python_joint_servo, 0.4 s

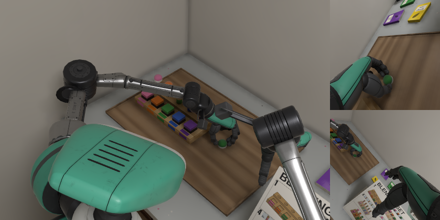R joints 145 49 -74 108 -73 95 -138, 418 -112 360, 0 -1 -100, 91 42 0, 96, tips 15 -12 123, 21 106 124, 4 106 125, -13 107 122, -28 104 102. L joints 129 61 -118 106 89 -43 16, 587 209 28, 0 -1 -100, -87 50 0, 28, tips 15 -25 124, 24 -68 125, 6 -68 125, -10 -40 66, -21 -39 60. Torso joints 142. Base. Camera -60 -443 1009, 40 61 -68, 83 -56 -2
right.servo_j([2.534, 0.863, -1.293, 1.887, -1.276, 1.664, -2.412])
right.gripper.move(0.096)
right.move_thumb(0.015, -0.012, 0.123)
right.move_index(0.021, 0.106, 0.124)
right.move_middle(0.004, 0.106, 0.125)
right.move_ring(-0.013, 0.107, 0.122)
right.move_little(-0.028, 0.104, 0.102)
left.servo_j([2.244, 1.072, -2.067, 1.848, 1.559, -0.757, 0.273])
left.gripper.move(0.028)
left.move_thumb(0.015, -0.025, 0.124)
left.move_index(0.024, -0.068, 0.125)
left.move_middle(0.006, -0.068, 0.125)
left.move_ring(-0.010, -0.040, 0.066)
left.move_little(-0.021, -0.039, 0.060)
torso.move(0.142)
base.move(0.000, 0.000, 0.000)

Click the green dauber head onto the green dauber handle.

left.servo_j([2.236, 1.065, -2.069, 1.841, 1.554, -0.757, 0.273])
left.gripper.move(0.010)
left.move_thumb(0.016, -0.033, 0.122)
left.move_index(0.023, -0.063, 0.124)
left.move_middle(0.006, -0.064, 0.124)
left.move_little(-0.021, -0.039, 0.059)
